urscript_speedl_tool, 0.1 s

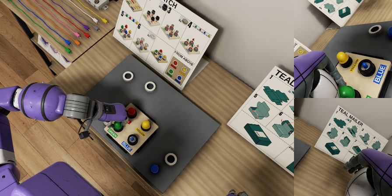R 180 718 17, 0 100 0, 77 0 63, 96, tips 15 -12 123, 21 106 124, 4 106 125, -13 107 122. L -109 909 312, 0 100 0, -97 0 -25, 13, tips 15 -25 124, 16 -62 125, 7 -45 63, -10 -43 56. Base. Camera 987, 0 91 42, 100 0 0

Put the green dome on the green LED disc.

speedl(in_tool([0.000, 0.000, 0.000, 0.00, 0.00, 0.00]), a=5) # right
rq_move(0) # right
set_thumb([0.000, 0.000, 0.000]) # right
set_index([0.000, 0.000, 0.000]) # right
set_middle([0.000, 0.000, 0.000]) # right
set_ring([0.000, 0.000, 0.000]) # right
speedl(in_tool([0.000, 0.000, 0.000, 0.00, 0.00, 0.00]), a=5) # left
rq_move(255) # left
set_thumb([0.000, 0.000, 0.000]) # left
set_index([0.000, 0.000, 0.000]) # left
set_middle([0.000, 0.000, 0.000]) # left
set_ring([0.000, 0.000, 0.000]) # left
set_base([0.000, 0.000, 0.00])
